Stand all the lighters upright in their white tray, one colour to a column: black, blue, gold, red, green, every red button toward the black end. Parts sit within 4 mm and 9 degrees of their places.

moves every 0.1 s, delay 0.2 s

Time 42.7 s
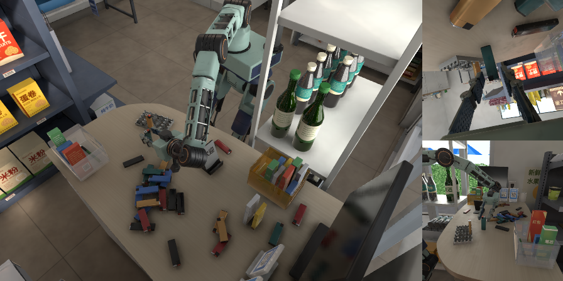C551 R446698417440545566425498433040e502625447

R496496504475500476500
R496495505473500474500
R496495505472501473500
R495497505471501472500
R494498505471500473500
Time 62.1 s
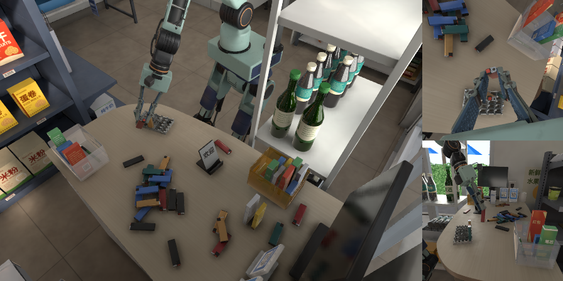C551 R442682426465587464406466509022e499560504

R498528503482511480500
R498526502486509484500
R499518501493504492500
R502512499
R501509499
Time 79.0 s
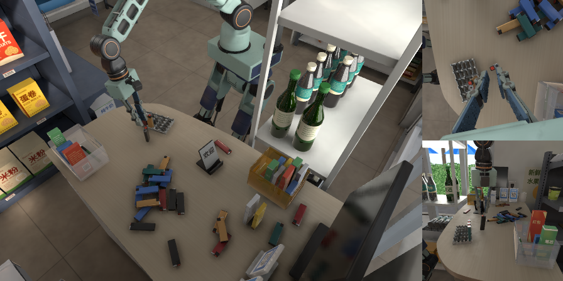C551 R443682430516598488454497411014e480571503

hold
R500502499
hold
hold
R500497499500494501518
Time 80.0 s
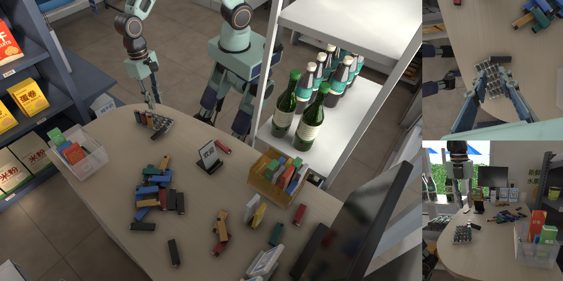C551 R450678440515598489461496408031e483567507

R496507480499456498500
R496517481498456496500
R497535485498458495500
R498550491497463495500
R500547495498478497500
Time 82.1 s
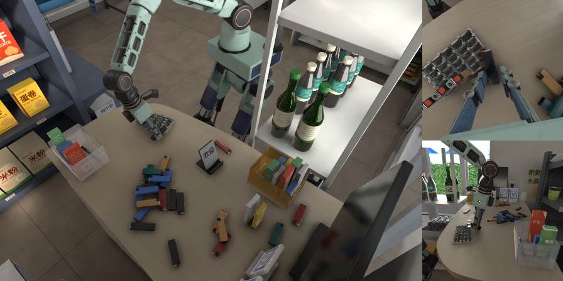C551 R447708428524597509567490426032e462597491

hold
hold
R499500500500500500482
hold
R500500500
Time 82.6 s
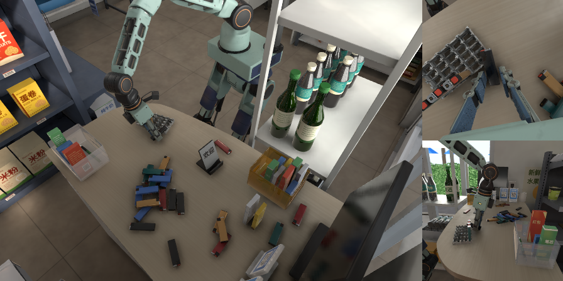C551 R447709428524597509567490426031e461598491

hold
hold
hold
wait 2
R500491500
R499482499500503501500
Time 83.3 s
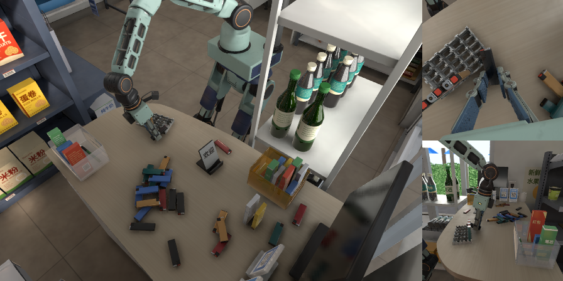C551 R447709428524597509567490426023e461598491

R493480495502515505500
R487485491503528510500
R484496487503537512500
R482504485502541514500
R482511485500541513500
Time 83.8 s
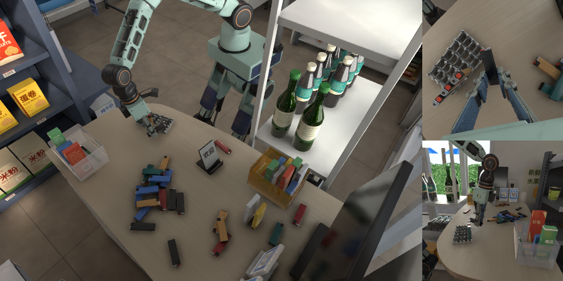C551 R443702425516599505543498410023e467591489

R484514487498537512500
R490514493499523507500
R497512498
R499510500
R500507500499500500511
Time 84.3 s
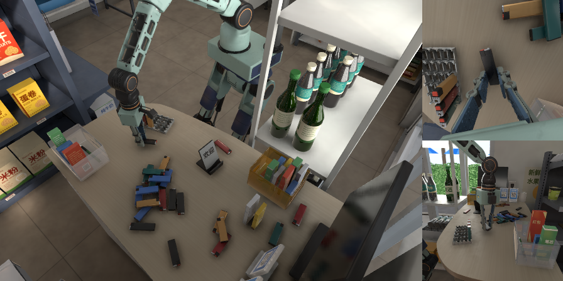C551 R435708419499600500484500401023e472591482

hold
hold
hold
hold
hold
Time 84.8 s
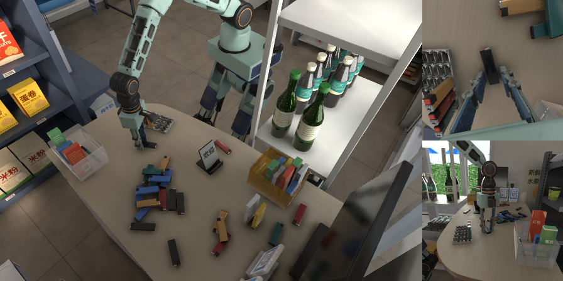C551 R435710419499600500484499401034e472592482

R500493500
R501485500501500503500
R508484500502500514500
R515489498504500525500
R518492497505500528500
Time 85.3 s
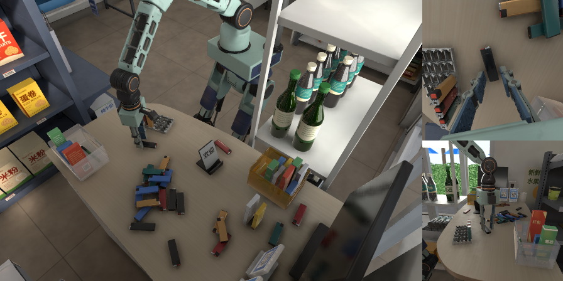C551 R436705419490600501484499401034e478586481

R516495497505500528500
R514498498504500528500
R515499497504500528500
R515502497505500528500
R514505497505500527500
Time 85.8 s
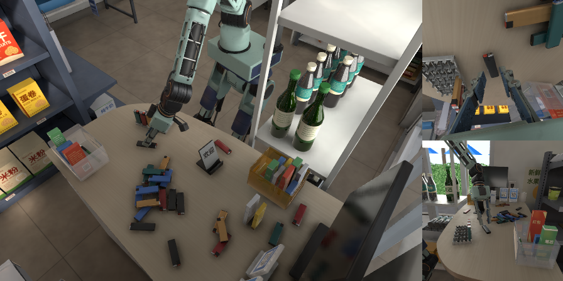C551 R445703417443582508484499401034e511582465

R509507498503500518500
R503507499
R499505501
hold
hold
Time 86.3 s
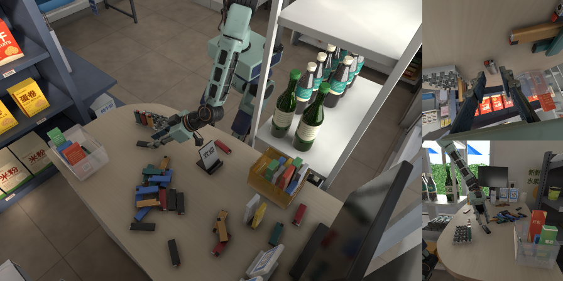C551 R449706416424564512484500401034e527592455

hold
R500506500
R500511501500501500500
R500510501
R500507500500500500480
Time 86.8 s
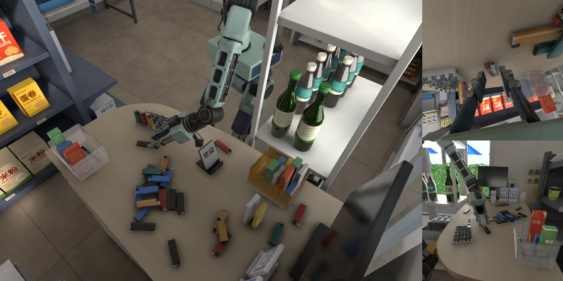C551 R449708416424564513483500401034e527594454

hold
hold
R500501500
hold
hold
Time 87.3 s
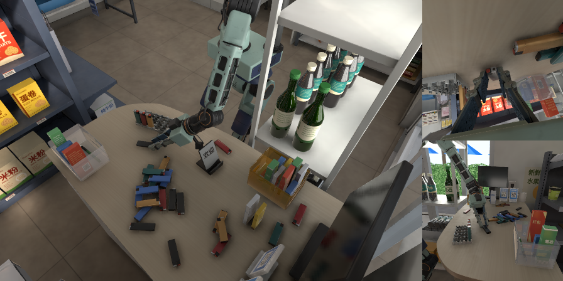C551 R449710416424564513483500401023e527595453

R500499500
R500491500
R498479498497501500500
R491461490485506498500
R483448483473512495500
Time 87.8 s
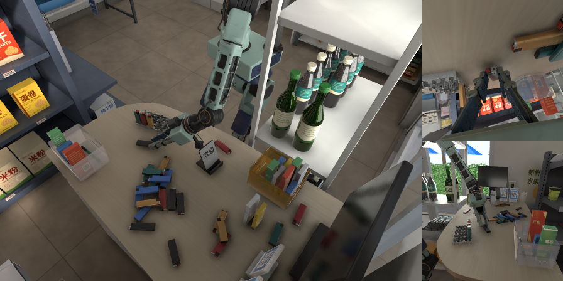C551 R449706416424564512483498401022e527592455

R481448485466516492500
R485456490462518491500
R493470501462520488500
R498481510463521486500
R503490518465521483500
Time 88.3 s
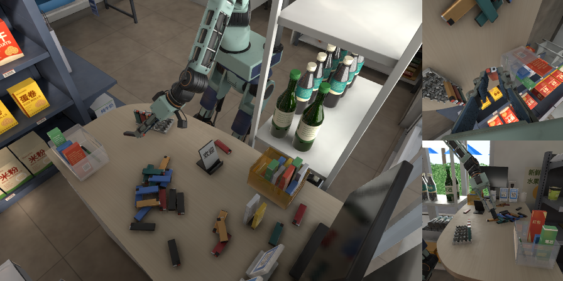C551 R442682411435575488452447430022e522571474

R508496523467521481500
R510501527468522478500
R512505529469523476500
R514508532473522474500
R518512534475521473500
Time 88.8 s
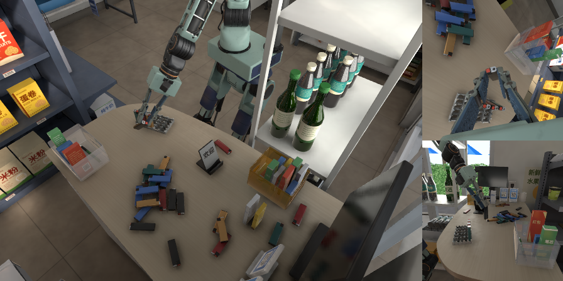C551 R446680424454579460414448496022e523560490

R521517535477520472500
R524523535479518472500
R516520520487511481500
R505515504
R500509497
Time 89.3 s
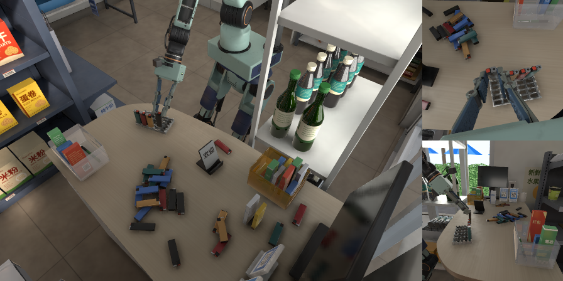C551 R456689441473576440408498539022e508558502

R499503498
R500500500500500500500
R500500500
hold
R500501500
R500502501
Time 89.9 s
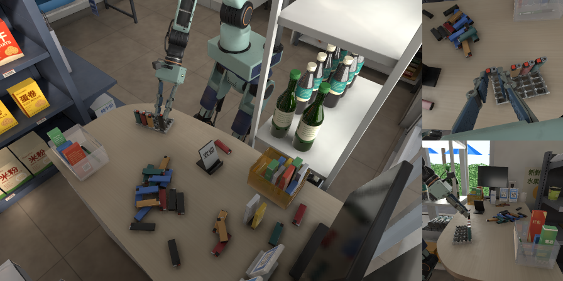C551 R456691440474576441408500539022e506559500

R500504501
R500504501
R500505500499500500500
R501506501
R500500500
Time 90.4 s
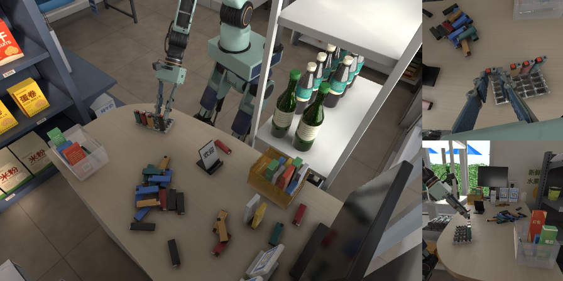C551 R456693440474576440408500539022e505560498

hold
hold
hold
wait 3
R500500500501500500500
R500499500
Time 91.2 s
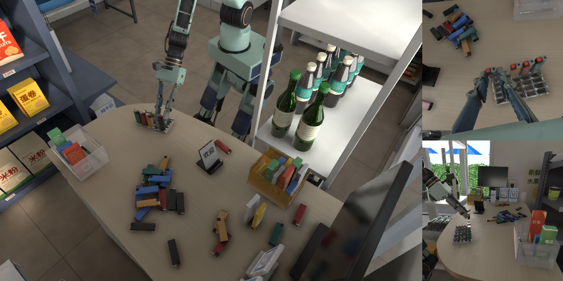C551 R456693440474576440408500539022e505560499

R500498500
R500498500501499500500
R500500500
R500502500
R500503501
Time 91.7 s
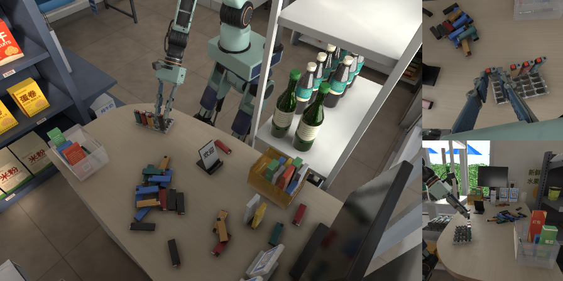C551 R456692440475577441408499539022e506559500

hold
hold
R501502501
R501504501500500500500
R501507501499500500500
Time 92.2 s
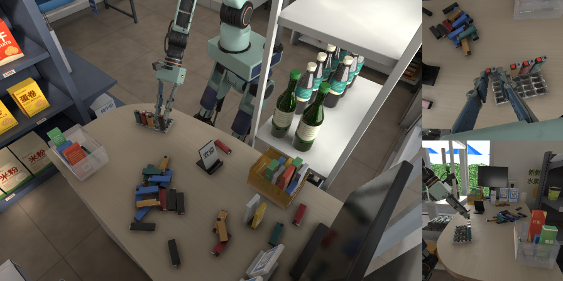C551 R456692440475577441408499539022e505559499

R500500500501500500500
hold
hold
hold
hold
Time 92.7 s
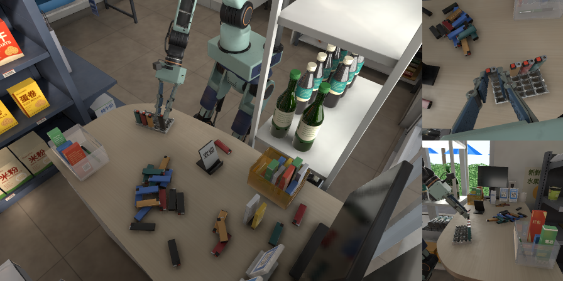C551 R456692441474577441408499539022e506559499

hold
R499492499500500499500
R497485495
R485491477
R475503459501500499500
R479510466501500499500
R490509485
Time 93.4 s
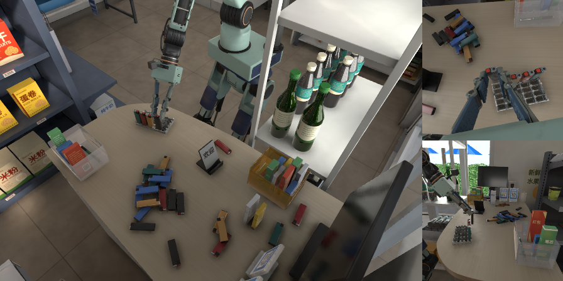C551 R450690431476578442408500539022e503561499

R497504497
hold
hold
hold
R505495508499500500500
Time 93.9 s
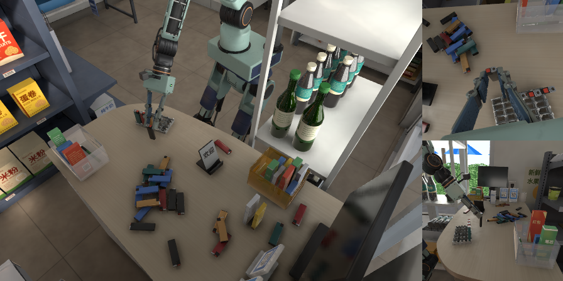C551 R447692427475577442408500539022e500563495

R511491517498500501500
R520493532496500502500
R525498539495499502500
R515503525
R504507506
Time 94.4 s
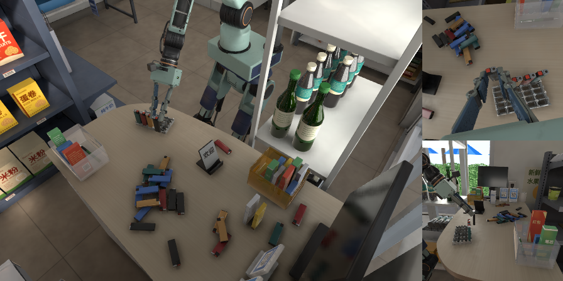C551 R455689439474573437408500538022e505559501

R499507497
hold
hold
hold
R500502500
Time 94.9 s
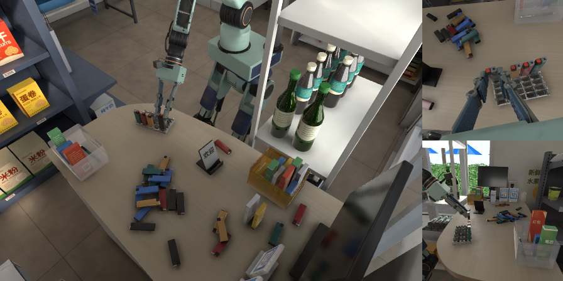C551 R456691441474573437408500538022e504560500

R501503500500501501500
R500503500
R500504500
R500505501499500500500
R501505501498500500500
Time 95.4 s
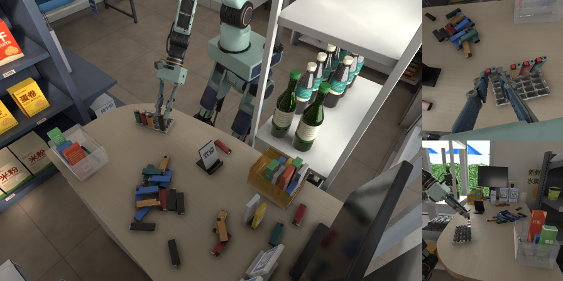C551 R456693441473573437408499539022e504561498

R501505501498500501500
R500505501498500501500
R500506502
R500505501
R499502498502500499500
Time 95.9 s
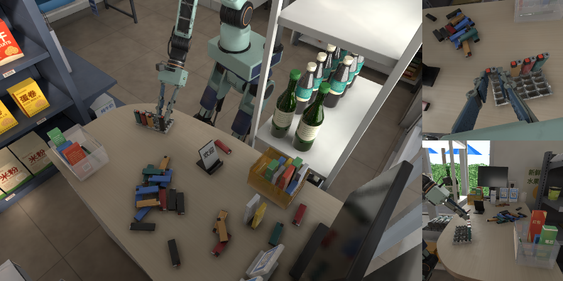C551 R456696441472571435408500539022e501563494

R499500496503500499500
hold
hold
hold
R500500500500500500510
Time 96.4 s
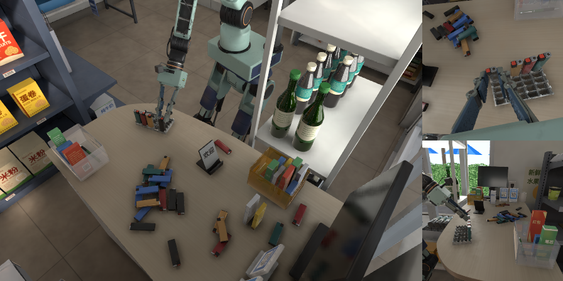C551 R456696440473573437408500539022e502563494

R500500500500500500506
hold
hold
R500497502
R502491506
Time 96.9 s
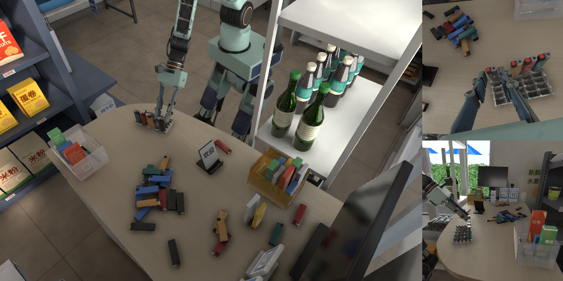C551 R456696440473572437408500539028e502563494

R504483508502497503500
R505473505508491510500
R505470496514484517503
R501475481518479522500
R497483465521475524500
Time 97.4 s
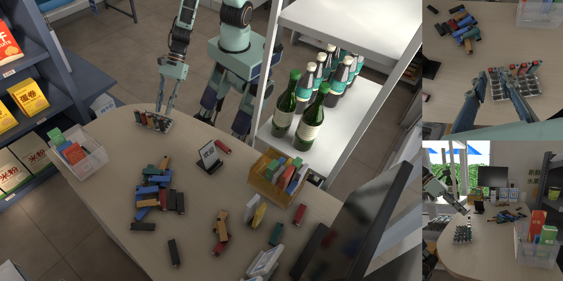C551 R458686442470575441405482525029e512556506

R497490450523473523500
R495493442523474522500
R494495436523474520500
R494498434522474518500
R492500434522475516500
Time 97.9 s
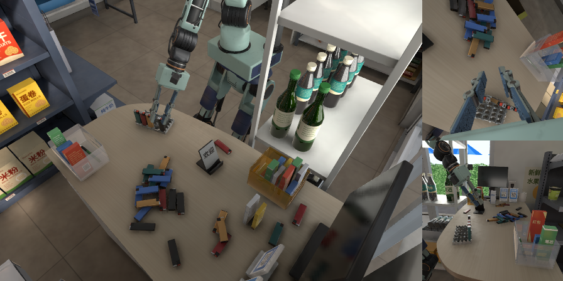C551 R456680415462583459423447464032e514559495

R494503435523474515500
R495508436524472514500
R495515440525471513500
R495524450525471512500
R496533460525471510500
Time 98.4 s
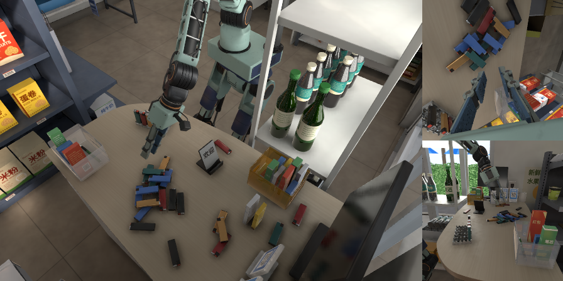C551 R452682380455587479469463413032e501581470

R497544471525471509500
R498544482521477507500
R499530492511487504500
R500514497
R499503500
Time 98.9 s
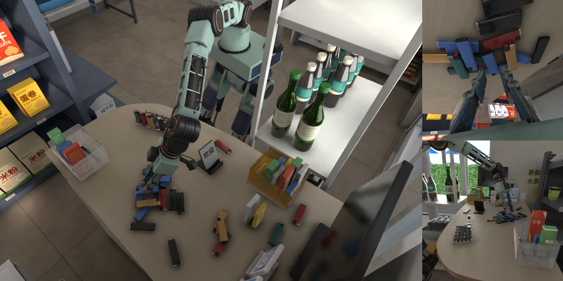C551 R451702366451587494513501401032e500611451

hold
hold
hold
R499501500
R499503500
R499504501
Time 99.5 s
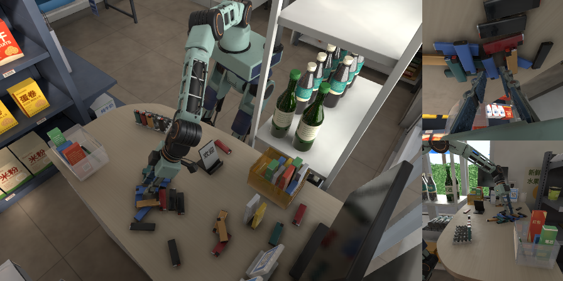C551 R451703366450586493513500401032e500611451

R500505501
R500505500
R500506499
R500506500
R500505500
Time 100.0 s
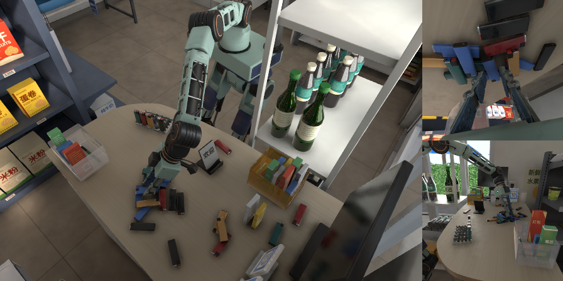C551 R450705366450586493513500401032e500613451

R500503500
hold
R500501500500500500482
R500500500
hold
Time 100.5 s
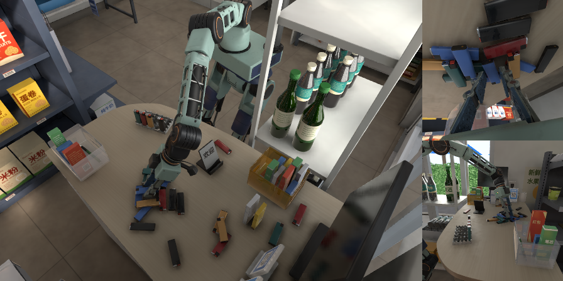C551 R450706366450586493513500401031e500614450

hold
hold
hold
hold
R500492500
R498483503500502500500
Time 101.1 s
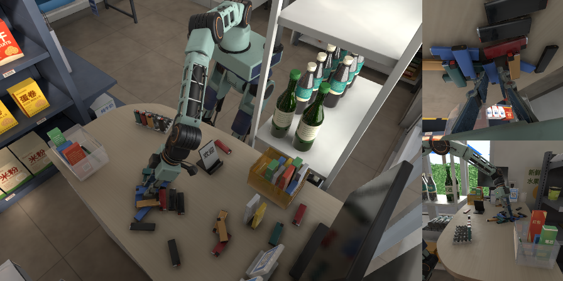C551 R450706366450586493513500401022e500613450

R490474519500512498500
R480472537500522496500
R474479548500528495500
R472488554500531496500
R472496555501532498500
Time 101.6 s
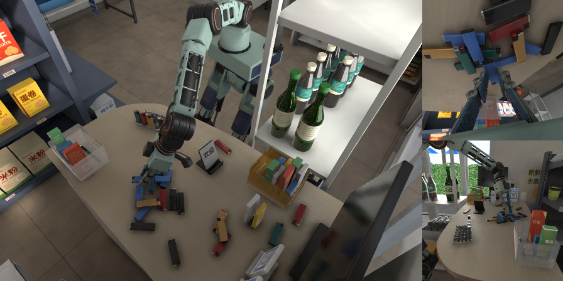C551 R445696377453588503491499400022e496604456

R471501556502533499500
R471508555503533501500
R472515553503531502500
R476526547503527503500
R482532537503521503500
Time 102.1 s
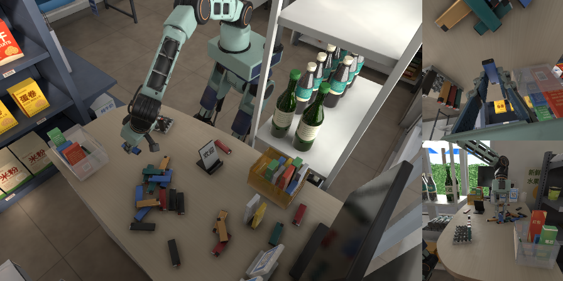C551 R429696407465589529436500423022e487604461

R489525521502512502500
R497513506
R500507500
R500507500500499501511
hold
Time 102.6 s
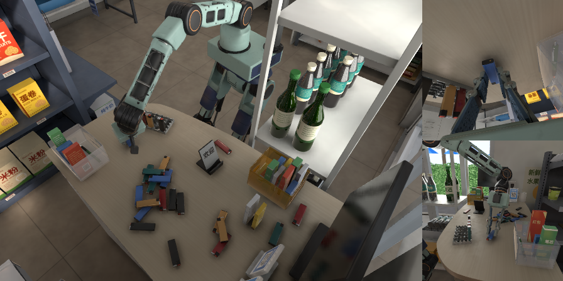C551 R423708420471587540419500442022e482611460

R501501500500500500500
hold
hold
hold
R500491500
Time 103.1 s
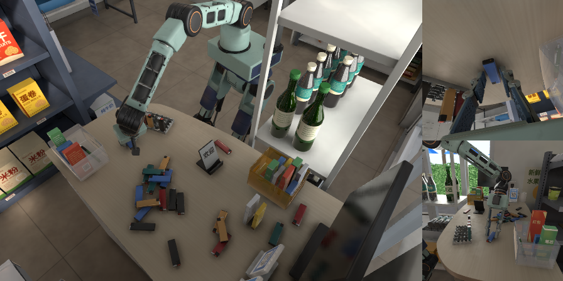C551 R423709420470587541419500442034e482611460

R499483501497500498500
R496484506485501488500
R492489513472501479500
R488492516465501475500
R490496514464501474500
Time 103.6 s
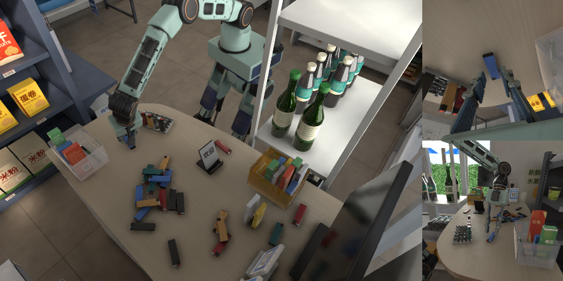C551 R421704423485597521418500442034e475598474

R491501512466501475500
R490504511469501478500
R493506507480500486500
R497508502
hold
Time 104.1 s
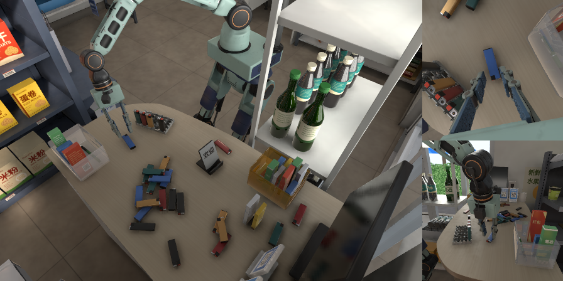C551 R416705430523592467418500443034e452600510

R500502500
hold
hold
R500506500
R499510500500499500500
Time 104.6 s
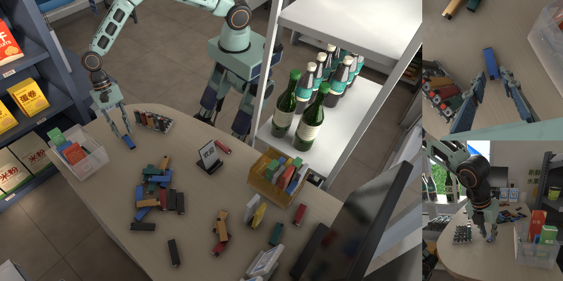C551 R417706429524591466418500442034e451601510

R499511500
R500508500500499500480
hold
hold
hold
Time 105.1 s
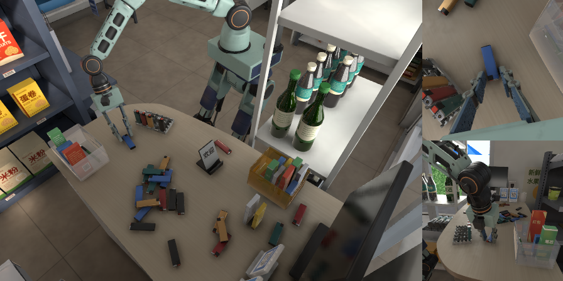C551 R416710429524591466419500441025e450604509

hold
hold
R500500501
R500493501
R500482500501501500500
R500463500508501503500
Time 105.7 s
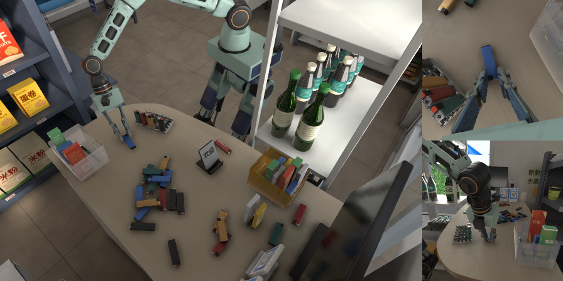C551 R416710430524591467419500441022e451603510

R501449502517501507500
R501445505526502510500
R500449510532504513500
R498464517536504516500
R496480524537504518500
